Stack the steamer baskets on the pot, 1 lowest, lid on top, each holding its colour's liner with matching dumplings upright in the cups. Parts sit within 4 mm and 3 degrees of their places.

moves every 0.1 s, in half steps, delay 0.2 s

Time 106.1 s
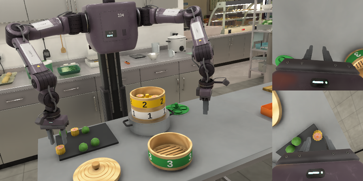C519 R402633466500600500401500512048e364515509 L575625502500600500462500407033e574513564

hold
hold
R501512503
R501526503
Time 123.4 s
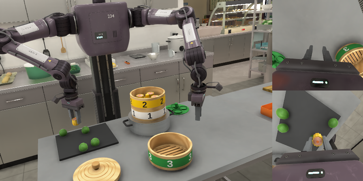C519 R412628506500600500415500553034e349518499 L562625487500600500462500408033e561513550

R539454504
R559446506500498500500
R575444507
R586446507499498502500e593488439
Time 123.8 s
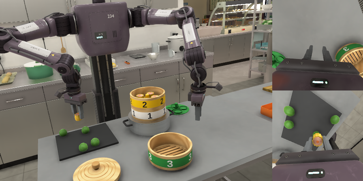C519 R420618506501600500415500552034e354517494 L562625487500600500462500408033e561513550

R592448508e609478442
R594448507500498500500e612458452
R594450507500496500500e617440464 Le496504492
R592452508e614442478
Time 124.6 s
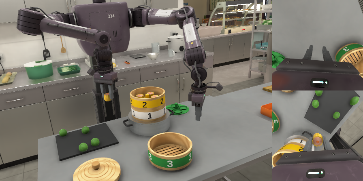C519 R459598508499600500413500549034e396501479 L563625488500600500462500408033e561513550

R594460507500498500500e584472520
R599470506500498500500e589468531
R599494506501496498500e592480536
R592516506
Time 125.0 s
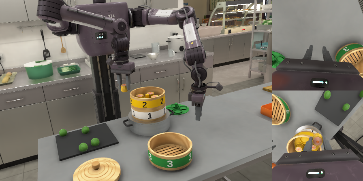C519 R484588509499600500412499547034e421489485 L563625488500600500462500408033e561513550

R568544505
R541564503498498499500
R518562502
R504548501
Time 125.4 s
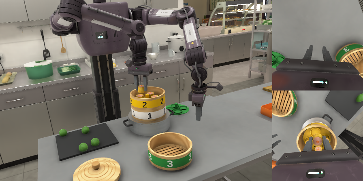C519 R501597510499600500411499546034e437495490 L563625488500600500462500408033e561513550

R497530501e506530500
R497516501
hold
R497500501
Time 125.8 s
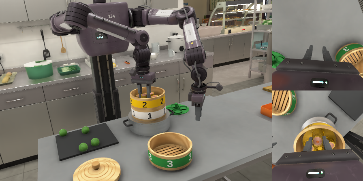C519 R502605510500600500411500546034e439501491 L563625487500600500462500408033e561513550

hold
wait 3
R496498501
R494498500
R494498500
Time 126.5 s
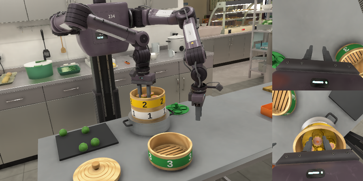C519 R502605510500600500411500546034e439501491 L563625488500600500462500408033e561513550

hold
hold
R497514501
R497530501
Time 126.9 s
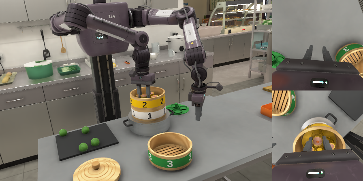C519 R501605510500600500411500546034e439501490 L563625488500600500462500408033e561513550

R497524501
R498510499501500498514
hold
hold
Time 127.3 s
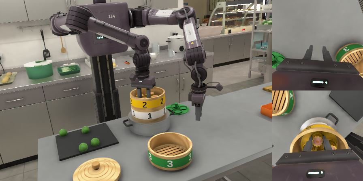C519 R501609510500600500411500545034e440503491 L563625488500600500462500408033e561513550

hold
hold
R497500501
hold
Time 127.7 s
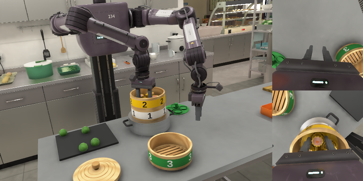C519 R501610510500600500411500545048e439504490 L563625488500600500462500408033e561513550

hold
hold
R497478501 L485492493500502500500
R496456501 L472488483500504500500
R490436499 L457490471500508500500
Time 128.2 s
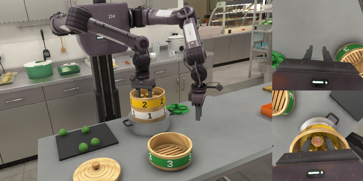C519 R501609510500600500411500545048e439504491 L563625487500600500462500408033e561513550

R479424493 L443496463500510500500
R453430477 L433500453500512500500
R426450464e428460475 L429502448500512500500
R409480456 L430504450499512497500
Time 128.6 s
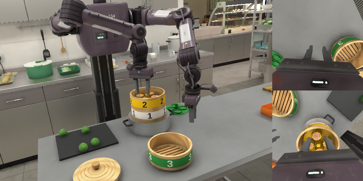C519 R496593507500600500411500545048e431494487 L551624479499600500455500411033e554514542

R404506453 L437506459499510497500
R406524453 L453508468500508500500
R409534456 L467510477
R410540459e423510490 L480510489500502500500
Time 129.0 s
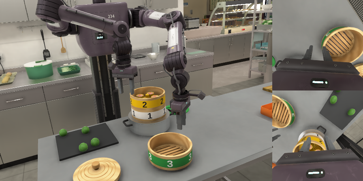C519 R478592498501600500411501545048e416491483 L538625469500600500448500414033e544517535

R411544457 L492508498498502499500
R415550458
R420558462
R427568464e441554500
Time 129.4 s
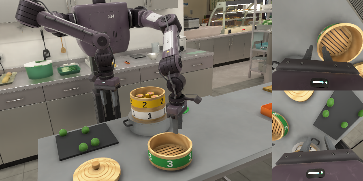C519 R456604487501600500411500545048e393495480 L535628466500600500447500415033e538520532

R435576467e442572503
R449580475e465566504 Le490504497
R465576485e486556504
R481562494e497550503
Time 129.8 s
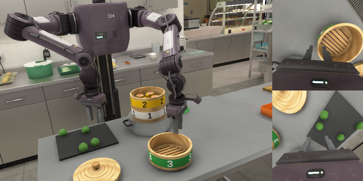C519 R443618480500600501411500545048e382505481 L535628466500600500447500415033e538520532

R492548498e501540503
R499532502
R501516503
hold
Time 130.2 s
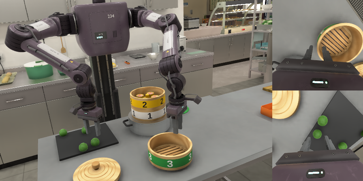C519 R439632478500600501411500545048e380515482 L535628466500600500447500415033e538520532

R499500502
hold
hold
hold
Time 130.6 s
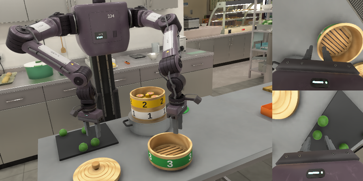C519 R439633478500600500411500545048e380517482 L535628466500600500447500415033e538520532

hold
R503498503 L501500504
R505498504 L502500507
hold
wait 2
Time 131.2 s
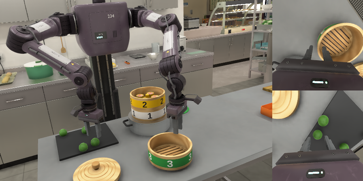C519 R439633478500600500411500545048e381517482 L535628467500600500447500415033e538520532

L497514501
L496530499
L496536501
L497534501
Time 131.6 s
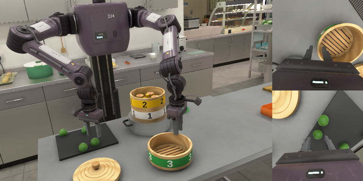C519 R440633478500600500411500545048e381517482 L535630466500600500447500415033e538521532

L501530504
L500524506
L500512506
hold
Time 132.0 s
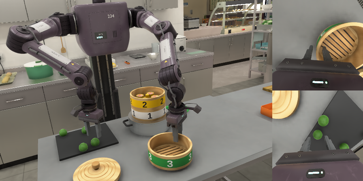C519 R439633478500600500411500545048e381517482 L535639466500600500447500415033e531529531

L501498504
L500498506500500500467
hold
hold
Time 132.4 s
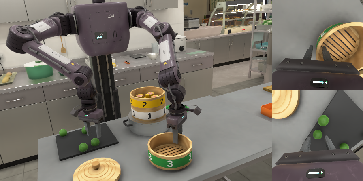C519 R439633478500600500411500545048e381517482 L534639466500600500447500415033e531529531

hold
hold
hold
hold
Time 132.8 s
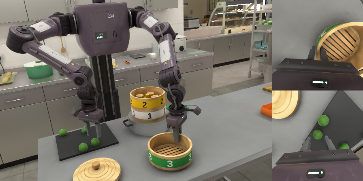C519 R439633478500600500411500545048e381517482 L534639466500600500447500415009e531529531

hold
L500494506
L500480506
L499458504
L498432506
L501414509499502502500
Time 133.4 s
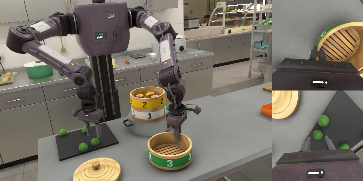C519 R439633478500600500411500545048e381517482 L535638466501600500447501415008e532528531

L500400513499504502500
L496392518
L497390522500506500500
L497392530502510501500
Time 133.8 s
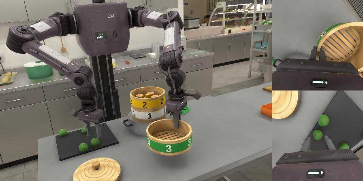C519 R440633478500600500411500545048e381517482 L534620467500600500445500416008e542515534

L493396542502512501500
L492404552500516500500
L490416570500522500500
L487434586501528503500e538446558
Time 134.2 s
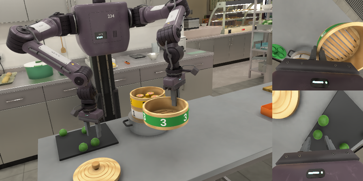C519 R439633478500600500411500545048e381517482 L533594474501600500439500421008e554497544

L487460601501532503500
L484482608502534501500
L484496610502536501500
R499498502 L484506610502536501500
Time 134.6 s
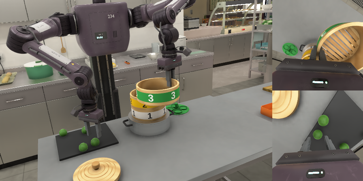C519 R440633478500600500411500545048e381517482 L531582491500600500425500434008e562489555

L484512602500534500500e528504557
L487516588499530502500e522502551
L489518568501522503500e514508534
L491520549502516501500e512516521
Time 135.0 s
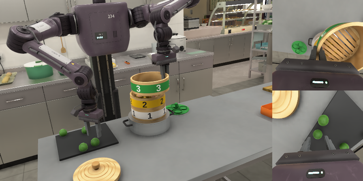C519 R440633478500600500411500545048e381517482 L528583514501600500410500457008e570489570

L493516527e504512506
L496512511500504500500
hold
L499500504
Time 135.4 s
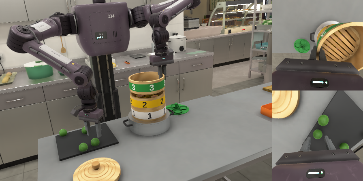C519 R440633478500600500411500545048e381517482 L526587526500600500405500469008e573491575

hold
hold
L497498501
hold
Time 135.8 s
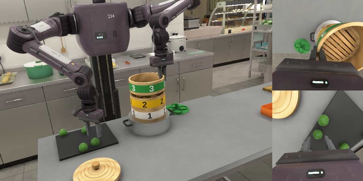C519 R440633478500600500411500545048e381517482 L526588526500600500405500470008e573491576

L497506501
L497520503499500502500
L497524503
L499514504
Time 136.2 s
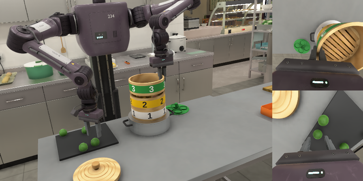C519 R440633478500600500411500545048e381517482 L526589526500600500405500470008e573491575

L499504502500500500525
hold
L497500501
hold
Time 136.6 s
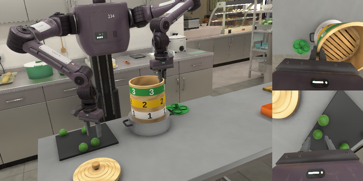C519 R440633478500600500411500545048e381517482 L526592526500600500405500470008e573493574

hold
hold
hold
L499498504
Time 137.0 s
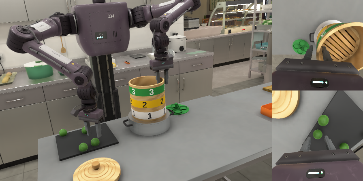C519 R440633478500600500411500545048e381517482 L526592526500600500405500470033e573493574

hold
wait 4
L498500499
hold
hold
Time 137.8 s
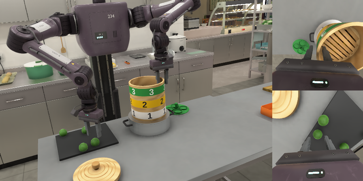C519 R440633478500600500411500545048e381517482 L526592526500600500405500470033e573493574

hold
R489484494500502500500 L499482502498500499507
R481470486 L501462503
R476466484500502500500 L508444502
